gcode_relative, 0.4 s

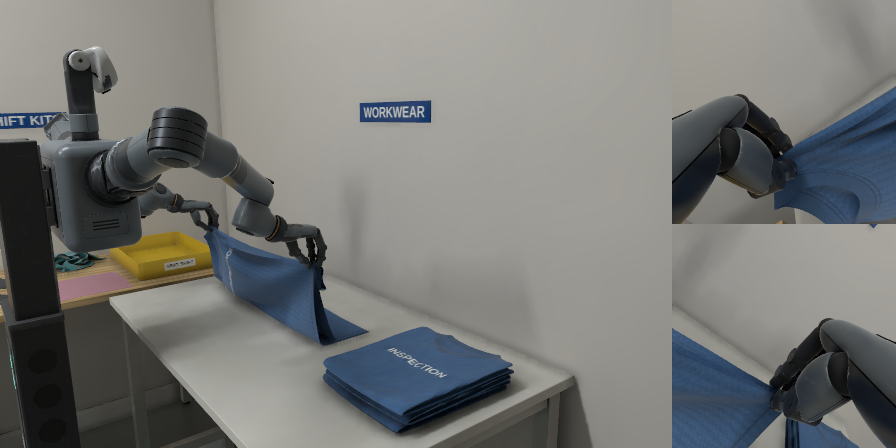R 495 -295 1030, 40 0 -92, 92 -1 40, 3, tips 15 32 124, 24 50 125, 6 53 127, -13 48 121. L 477 325 1013, 41 1 -91, -91 -1 -41, 1, tips 19 -41 121, 25 -59 125, 6 -58 125, -13 -51 121. Base. Camera -221 -1450 1405, 55 81 -20, 82 -57 -3

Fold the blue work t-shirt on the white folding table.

T1 G91 G1 X0.0 Y0.0 Z0.0 A0.0 B0.0 C0.0 S0.0
T2 G91 G1 X0.0 Y0.0 Z0.0 A0.0 B0.0 C0.0 S0.0
